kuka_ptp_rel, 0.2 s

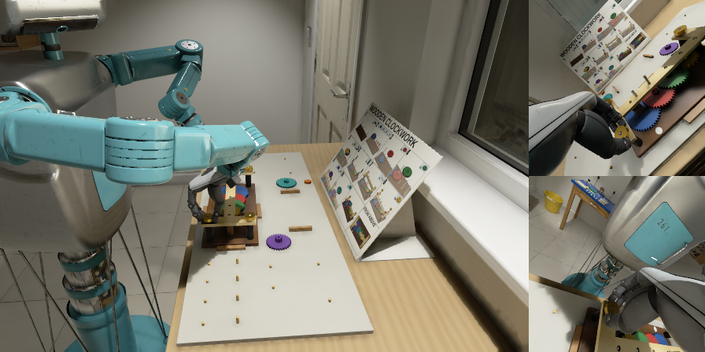R joints 100 32 -109 93 129 -81 -105, 387 -134 93, 0 0 -100, -92 39 0, 20, tips 15 29 124, 24 63 126, 6 65 126. L joints 103 41 -115 141 39 -81 106, 390 136 93, 0 1 -100, -100 5 0, 19, tips 16 -28 124, 24 -61 126, 6 -63 125. Torso joints 321. Base. Camera 480 -863 564, 5 89 -45, 100 -6 -1

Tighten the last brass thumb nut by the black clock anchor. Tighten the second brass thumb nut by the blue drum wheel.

R: PTP_REL {A1 1.43, A2 6.98, A3 -1.61, A4 6.59, A5 -0.02, A6 12.78, A7 16.02}
R: GRIP(4.9)
R: SET_thumb({thumb_x 0.9, thumb_y 2.8, thumb_z -1.2})
R: SET_index({index_x 0.0, index_y -1.1, index_z -0.1})
R: SET_middle({middle_x 0.1, middle_y -1.5, middle_z -0.9})
L: PTP_REL {A1 4.40, A2 7.05, A3 -4.59, A4 -1.44, A5 0.34, A6 19.71, A7 -22.49}
L: GRIP(3.7)
L: SET_thumb({thumb_x -0.8, thumb_y -1.2, thumb_z -1.0})
